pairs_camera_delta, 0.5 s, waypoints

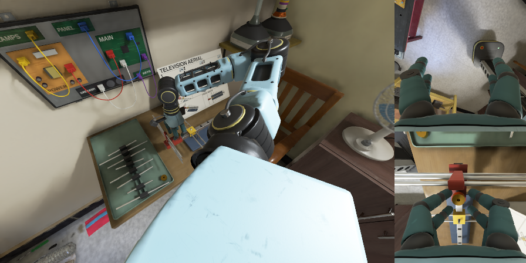R -95 5 619, 0 62 78, -58 -64 50, 27, tips 19 -21 131, 19 22 131, -19 22 131, -19 -22 131. L -410 481 7, 0 62 79, 41 -72 56, 112, tips 19 66 131, 19 -66 131, -19 -66 131, -19 66 131. Base. Head -66 52. Camera 1414, 0 -62 -79

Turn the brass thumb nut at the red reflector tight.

R: position x=+38 y=-2 z=+5 rotation rx=+0.0 ry=-0.1 rz=+0.1 grip=-1 thumb thumb_x=+0 thumb_y=+1 thumb_z=+0 index index_x=+0 index_y=-1 index_z=+0 middle middle_x=+0 middle_y=+0 middle_z=+0 ring ring_x=+0 ring_y=+0 ring_z=+0 | L: position x=+1 y=+2 z=-1 rotation rx=+0.0 ry=+0.0 rz=+0.0 | base forward=+0 left=+0 turn_left=+0.0
